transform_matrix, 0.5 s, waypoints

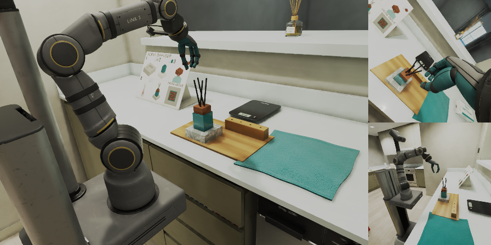R 403 73 1229, 1 0 -100, 100 9 1, 15, tips 13 26 105, 18 53 105, 3 53 105. Base. Camera -208 -547 1416, 61 67 -42, 71 -70 -9
matrix: -0.086 0.996 0.007 0.403 0.996 0.086 0.003 0.073 0.002 0.008 -1.000 1.229; gripper: 0.015; thumb: 0.013 0.026 0.105; index: 0.018 0.053 0.105; middle: 0.003 0.053 0.105
base: 0.000 0.000 0.000

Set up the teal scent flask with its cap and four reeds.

done
